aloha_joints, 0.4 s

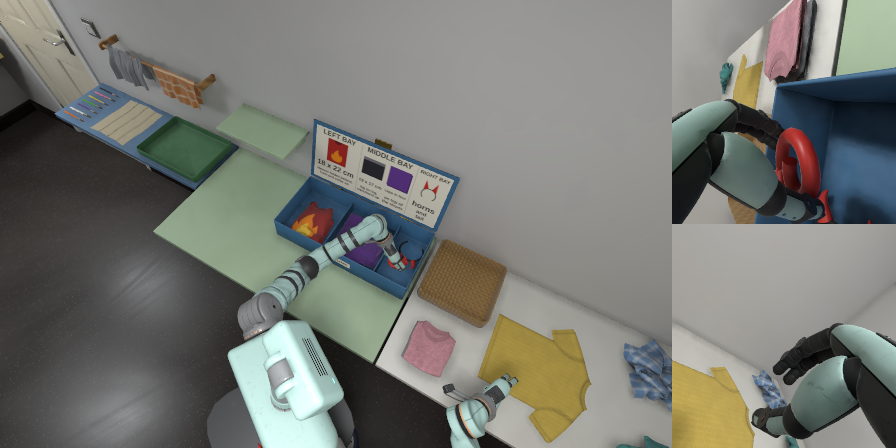R joints 44 54 -16 126 56 -98 78, 547 -238 312, 50 0 -87, 87 1 50, 35, tips 12 16 105, 18 63 106, 3 63 105. L joints 46 36 -3 71 103 -104 -55, 600 285 125, 38 1 -93, -2 100 1, 62, tips 12 -4 105, 17 -78 106, 4 -78 106. Torso joints 262. Base. Camera 60 -181 1385, 28 48 -83, 87 -49 1
[0.795, 0.634, -0.049, 1.240, 1.796, -1.808, -0.952, 0.76, 0.012, -0.004, 0.105, 0.017, -0.078, 0.106, 0.004, -0.078, 0.106, 0.771, 0.947, -0.284, 2.199, 0.971, -1.709, 1.365, 0.43, 0.012, 0.016, 0.105, 0.018, 0.063, 0.106, 0.003, 0.063, 0.105, 0.262, 0.000, 0.000, 0.000]

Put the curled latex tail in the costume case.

[0.779, 0.588, -0.050, 1.156, 1.751, -1.758, -1.076, 0.58, 0.013, -0.015, 0.105, 0.017, -0.069, 0.106, 0.004, -0.075, 0.106, 0.770, 0.947, -0.284, 2.199, 0.971, -1.708, 1.365, 0.44, 0.013, 0.015, 0.105, 0.018, 0.063, 0.106, 0.003, 0.063, 0.105, 0.262, 0.000, 0.000, 0.000]
